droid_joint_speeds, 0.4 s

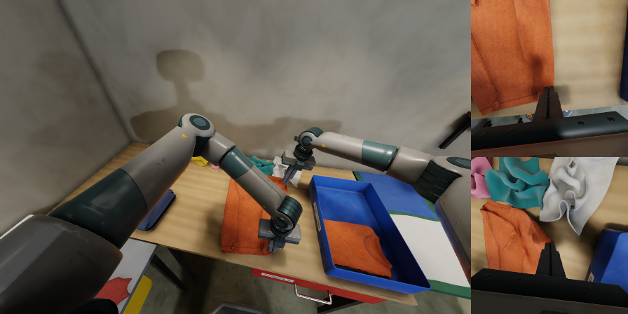R joints 82 32 -93 85 -91 74 52, 675 -143 89, 0 17 -98, 0 -98 -17, 2. L joints 88 -2 -118 112 -103 65 -62, 389 -87 17, 0 0 -100, 0 -100 0, 3. Torso joints 742. Base. Camera 140 12 676, 75 13 -65, 16 -99 0

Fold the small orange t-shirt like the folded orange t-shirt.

[-0.06, 0.07, -0.02, 0.03, -0.04, -0.06, -0.04, 0.99, 0.03, -0.10, 0.08, -0.05, 0.09, 0.05, 0.02, 0.96, 0.000, 0.000, 0.000, 0.000]
